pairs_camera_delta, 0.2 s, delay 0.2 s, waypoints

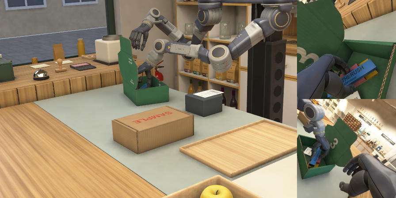R -46 -280 2091, -13 99 -1, -50 -8 -86, 26, tips 15 27 124, 21 67 125, 4 67 126, -12 68 121, -27 70 109. L -30 -59 1911, 5 96 28, 96 4 -29, 36, tips 15 -21 125, 24 -72 126, 6 -72 125, -10 -41 65, -21 -39 59. Base. Camera 1338, -5 -96 -28

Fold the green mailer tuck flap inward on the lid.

R: position x=+0 y=+0 z=+0 rotation rx=+0.5 ry=-0.3 rz=-0.1 thumb thumb_x=+0 thumb_y=+0 thumb_z=-1 index index_x=+0 index_y=+1 index_z=+0 ring ring_x=+0 ring_y=+0 ring_z=+0 little little_x=+0 little_y=+0 little_z=+1 | L: position x=+2 y=-35 z=-13 rotation rx=+2.1 ry=-0.5 rz=+6.2 grip=-5 thumb thumb_x=+0 thumb_y=-5 thumb_z=+0 index index_x=+0 index_y=+4 index_z=+0 middle middle_x=+0 middle_y=+4 middle_z=+0 ring ring_x=+0 ring_y=+1 ring_z=+1 little little_x=+0 little_y=+0 little_z=+0 | base forward=+0 left=+0 turn_left=+0.0
